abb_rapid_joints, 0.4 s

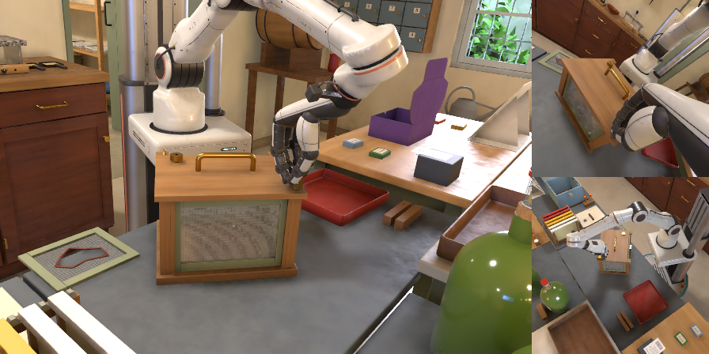R joints -7 46 62 -56 142 123, 609 47 953, -1 1 -100, -99 -16 1, 1, tips 28 60 173, 30 77 176, 5 87 179, -18 78 173, -39 81 155. Torso joints 495. Base. Camera 1278 -424 1282, -79 48 -38, 49 87 8
MoveAbsJ [-7.1,46.0,61.9,-55.6,141.6,122.6], vmax, fine, tool0;
g_MoveTo 1.0;
Set_thumb [28.0,59.6,172.9];
Set_index [29.6,76.6,175.7];
Set_middle [5.5,87.3,179.2];
Set_ring [-17.8,78.0,172.6];
Set_little [-39.5,80.5,155.0];
Set_torso [495.3];
Set_base [0.0,0.0,0.0];

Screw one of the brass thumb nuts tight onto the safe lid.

MoveAbsJ [-7.2,45.5,61.0,-57.4,144.0,120.6], vmax, fine, tool0;
g_MoveTo 4.5;
Set_thumb [21.6,50.3,176.8];
Set_index [29.9,82.9,178.6];
Set_middle [5.8,82.8,178.3];
Set_ring [-17.8,83.5,172.5];
Set_little [-39.5,86.4,155.0];
Set_base [0.0,-0.1,0.0];
